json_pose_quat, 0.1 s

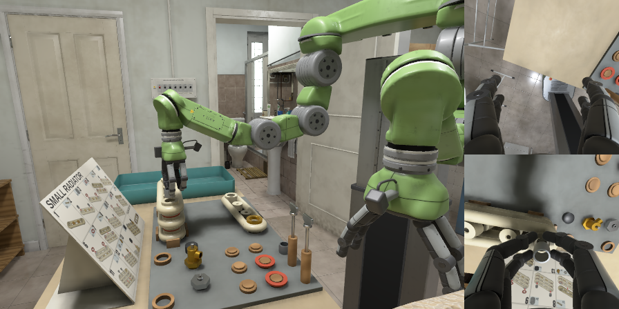R 543 -355 183, 0 0 -100, 14 99 0, 7, tips 18 -13 144, 18 9 143, -18 21 146, -18 -21 146. L 460 252 210, 0 0 -100, 0 -100 0, 126, tips 18 74 147, 18 -74 147, -18 -74 147, -18 74 147. Base. Camera 849 405 458, -55 -81 -21, -82 57 -2
{"right": {"position": [0.543, -0.355, 0.183], "rotation": [0.000, -0.071, -0.998, 0.001], "gripper": 0.007, "thumb": [0.018, -0.013, 0.144], "index": [0.018, 0.009, 0.143], "middle": [-0.018, 0.021, 0.146], "ring": [-0.018, -0.021, 0.146]}, "left": {"position": [0.460, 0.252, 0.210], "rotation": [0.001, -1.000, 0.001, 0.001], "gripper": 0.126, "thumb": [0.018, 0.074, 0.147], "index": [0.018, -0.074, 0.147], "middle": [-0.018, -0.074, 0.147], "ring": [-0.018, 0.074, 0.147]}, "base": [0.000, 0.000, 0.000]}

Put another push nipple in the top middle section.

{"right": {"position": [0.543, -0.355, 0.180], "gripper": 0.006, "thumb": [0.018, -0.013, 0.143], "index": [0.018, 0.009, 0.142], "middle": [-0.018, 0.009, 0.142], "ring": [-0.018, -0.009, 0.142]}, "left": {"rotation": [0.000, -1.000, 0.001, 0.000]}}
